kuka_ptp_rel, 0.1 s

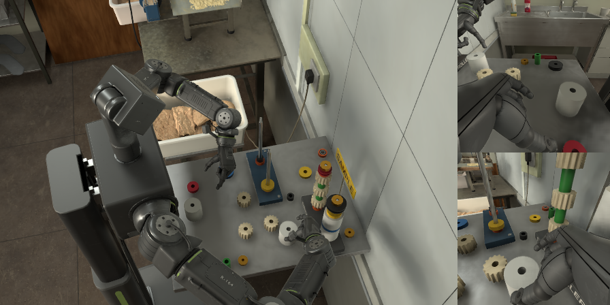R joints 66 59 -93 97 129 -37 -22, 455 -147 79, -41 48 -77, 76 65 0, 47, tips 13 -1 104, 13 79 105, 5 37 62, -8 34 55, -18 32 50. L joints 37 56 -64 118 105 -67 -19, 277 109 86, -63 -9 -77, -21 98 5, 47, tips 13 1 104, 12 -79 105, 5 -37 62, -8 -34 55, -18 -33 50. Torso joints 803. Base. Camera 91 -784 1476, 16 57 -81, 95 -32 -4

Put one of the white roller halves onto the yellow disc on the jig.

L: PTP_REL {A1 0.39, A2 -2.24, A3 -1.34, A4 0.91, A5 -1.27, A6 -1.09, A7 0.27}
L: GRIP(46.8)
